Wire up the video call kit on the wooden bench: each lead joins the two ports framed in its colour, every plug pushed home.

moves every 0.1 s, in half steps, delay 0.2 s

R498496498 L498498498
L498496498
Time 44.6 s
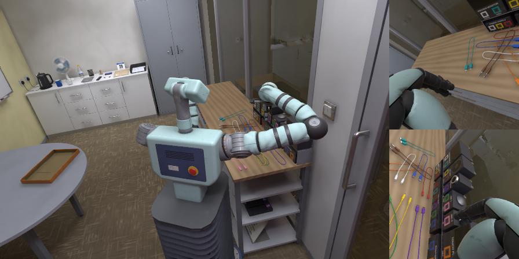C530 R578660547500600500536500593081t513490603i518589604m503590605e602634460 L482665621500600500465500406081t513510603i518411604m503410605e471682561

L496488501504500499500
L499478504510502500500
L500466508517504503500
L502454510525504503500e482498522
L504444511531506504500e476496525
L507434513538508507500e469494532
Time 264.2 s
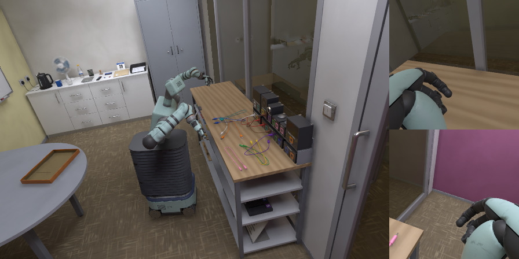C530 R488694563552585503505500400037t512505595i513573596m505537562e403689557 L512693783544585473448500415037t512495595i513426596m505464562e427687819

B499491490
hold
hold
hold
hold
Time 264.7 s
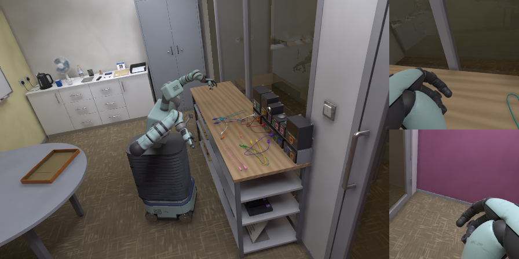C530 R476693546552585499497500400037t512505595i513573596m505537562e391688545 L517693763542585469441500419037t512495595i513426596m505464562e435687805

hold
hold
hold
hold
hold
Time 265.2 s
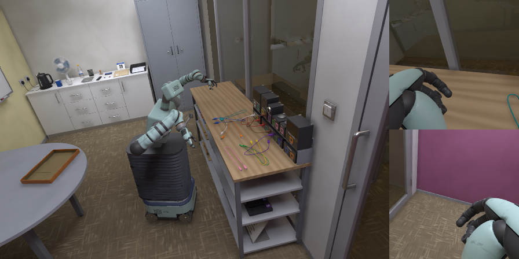C530 R476693545552585499497500400037t512505595i513573596m505537562e391688546 L517693762542585469441500419037t512495595i513426596m505464562e436687805

hold
L502496500500500498500
L510492498501502496500
L522490496500504492500
L533486494500506488500
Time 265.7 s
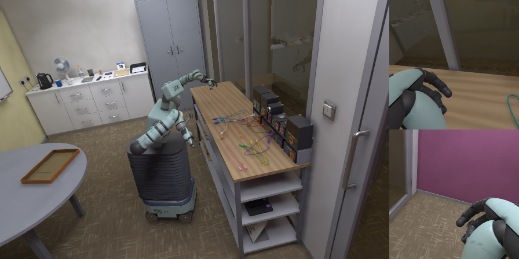C530 R476693546552585499497500400037t512505595i513573596m505537562e391688546 L518693763543585469441500419037t512495595i513426596m505464562e436687805

L545482491501508484500
L554478486502512479500
L561476480501514475500
L569474475499518474500
L571474468497522472500
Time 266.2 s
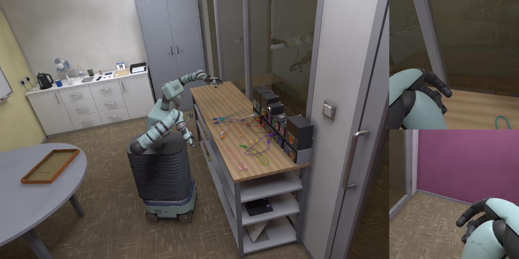C530 R476693546552585499497500400037t512505595i513573596m505537562e391688546 L531689760552579466435510425037t512495595i513426596m505464562e440684804

L574472460496526468500
L572474452496530466500
L569478444494534469500
L561480437492538471500e541478478
L550486431490542471500e540476476
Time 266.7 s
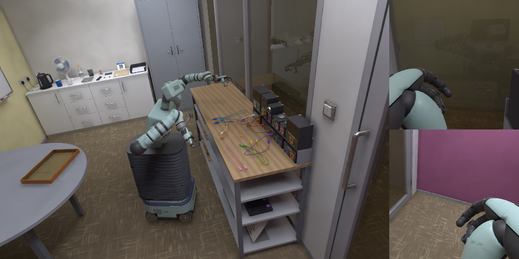C530 R476693546552585499497500400037t512505595i513573596m505537562e391688546 L552682748561562450424528441037t512495595i513426596m505464562e448679800

L537492428491548475500e540478474
L525502428494552479500e541480472
L511510427497554482500
L493512418503562483500e546480465
L475510409513570481500e551480458
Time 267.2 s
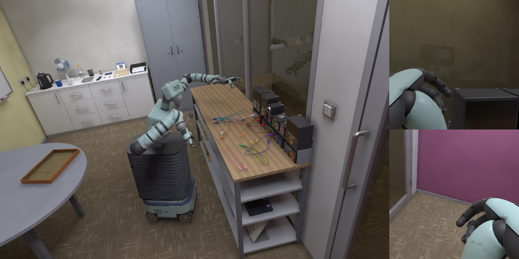C530 R476693546552585499497500400037t512505595i513573596m505537562e391689546 L563681730548547426414542471037t512495595i513426596m505464562e459673794

L455520405521576482500e554482451
L442536411526576485500e555484447
L436548429529576490500
L429554448532574496500
L429562469535572500500
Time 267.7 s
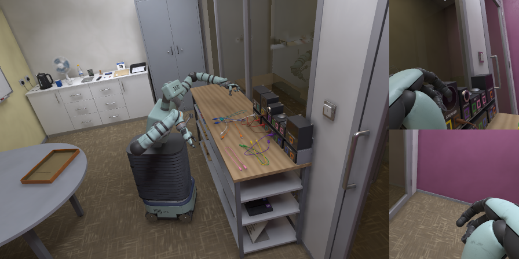C530 R476693546552585499497500400037t512505595i513573596m505537562e391689546 L552689703496557418426553541037t512495595i513426596m505464562e472668783

L433562488535568502500e542494443
L440560503535562504500
L448554514535556504500
L455548523533550504500
L464538527531544504500
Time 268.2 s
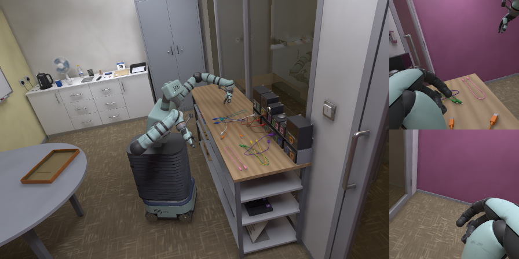C530 R476693546552585499497500400037t512505595i513573596m505537562e391688546 L533707699453578457469531590037t512495595i513426596m505464562e482666769

L473530528529536503500
L481524526525530503500
L486516523519524503500
L491510518513516502500
L494504509506508501500
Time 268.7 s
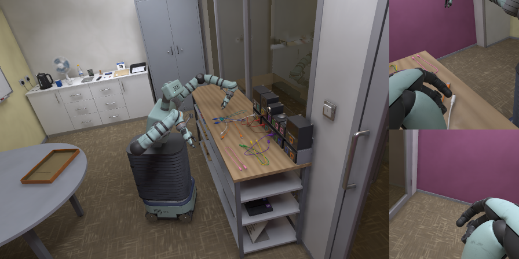C530 R476693546552585499497500400037t512505595i513573596m505537562e391688546 L526717708442582498502505600037t512495595i513426596m505464562e488667760

L495500505502504500500
hold
hold
L498496500
L498504500t500498498i500503497
L498542500t501492496i501508495
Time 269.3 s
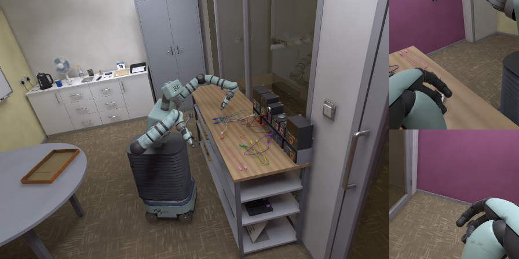C530 R476693546552585499497500400037t512505595i513573596m505537562e391688546 L525718710442581505508500600037t512495595i513426596m505464562e489667758

L498584502t501488496i501512496
L498600502t501489497i501511498e524540487
L496596503t500496499i500503499
L496556501t501491498i502508497m500500498
L496516501t501500500i500502500m500500501
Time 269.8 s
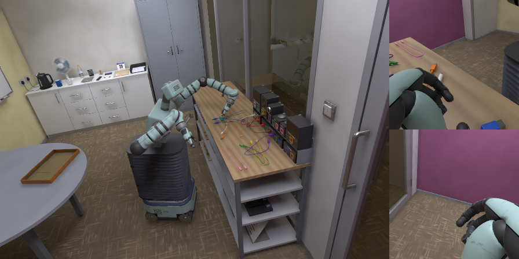C530 R476693546552585499497500400037t512505595i513573596m505537562e391688546 L525737710442581505509500600019t513483591i514439592m505464562e493673757

Lt501500500m500500501
Lt500501500i500502500m500500501
Li500500501
L486506503501500496500t500496499i501505499m500500499
L472514503500498490500t500500501i500498500m500499500
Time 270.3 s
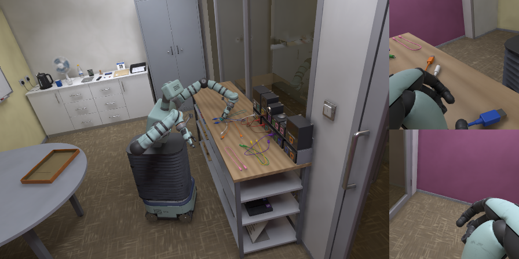C530 R476693546552585499497500400037t512505595i513573596m505537562e390688546 L525742710442581505508500600015t514481590i514443591m505464562e494676757

L462520503499498486500
L456524504499500486500i499497501m500500501
L462526505500500488500
L474526505498500490500
L486524503
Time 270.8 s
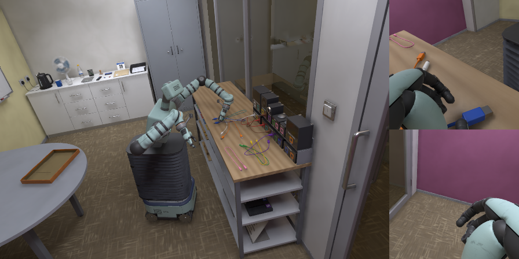C530 R476693546552585499497500400037t512505595i513573596m505537562e390688546 L517747710450586504508499600015t514480591i514441591m505463562e490673763

L492518501
L496512501
L498504500
L498500500
hold
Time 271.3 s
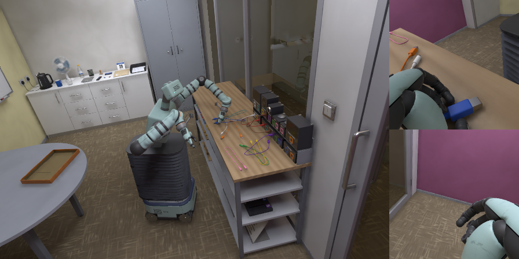C530 R476693546552585499497500400037t512505595i513573596m505537562e391688546 L514754710453588504508500600015t514480591i514441592m505463563e489673764

hold
hold
L498498502t501495500i501505500
L498500502
Li500505500
Li501505500
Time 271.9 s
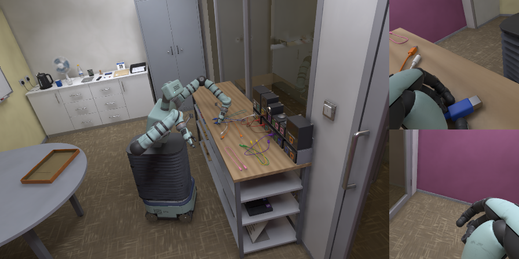C530 R476693546552585499497500400037t512505595i513573596m505537562e391688546 L514754710453588504508500600012t515478591i514444592m505463563e489673764

Lt500498500i501505500
Li501505500
hold
Lt501489494i502512493m500500498
Lt503477485i505521483m500500497
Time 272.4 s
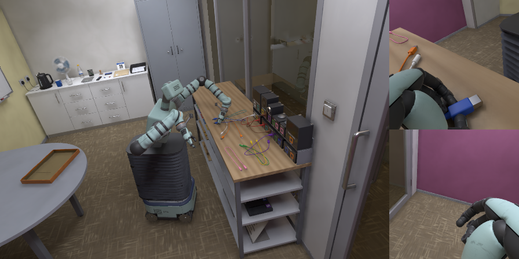C530 R476693546552585499497500400037t512505595i513573596m505537562e391688546 L514754710453588504508500600006t515475591i515450592m505463563e490673764

Lt504473481i506523478
L498490502t503477484i505521482m500500497
L500478502t501478486i504520485m500500497e499488492
L504466501t500483489i504517489
L510456500t500484490i503516490m500500497
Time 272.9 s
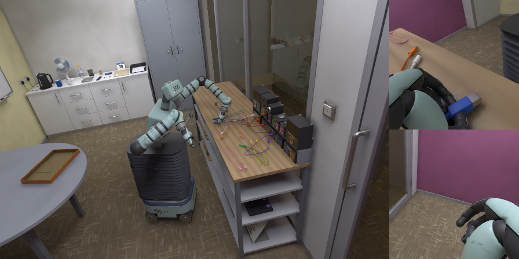C530 R476693546552585499497500400037t512505595i513573596m505537562e391688546 L514753710453588504508500600004t517473591i515451591m505463559e489673764

L514452499
L514454499
L508472500m500500498
hold
L498496500
